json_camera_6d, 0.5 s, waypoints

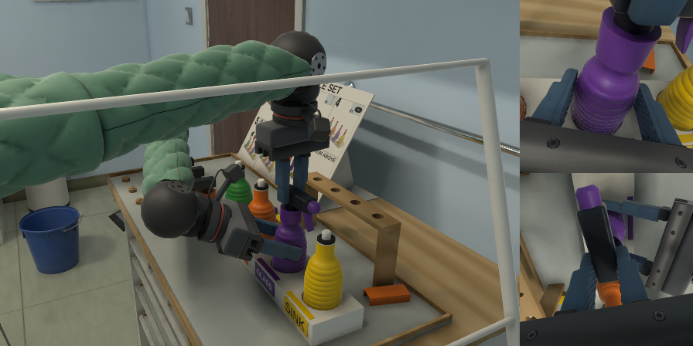R 50 32 757, -1 92 39, -83 21 -52, 21. L 48 117 791, 89 30 34, 22 38 -90, 57. Base. Camera 498, 0 -93 -38
{"right": {"position": [0.050, 0.032, 0.757], "rotation": [0.559, 0.325, -0.763, -0.829, 0.212, -0.517], "gripper": 0.021}, "left": {"position": [0.048, 0.117, 0.791], "rotation": [0.396, -0.878, -0.268, 0.222, 0.375, -0.900], "gripper": 0.057}, "base": [0.000, 0.000, 0.000]}

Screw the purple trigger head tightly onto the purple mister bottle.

{"right": {"position": [0.049, 0.045, 0.762], "rotation": [0.564, 0.324, -0.760, -0.826, 0.210, -0.524], "gripper": 0.000}, "left": {"position": [0.047, 0.117, 0.791], "rotation": [0.398, -0.876, -0.271, 0.214, 0.377, -0.901], "gripper": 0.047}, "base": [0.000, 0.000, 0.000]}
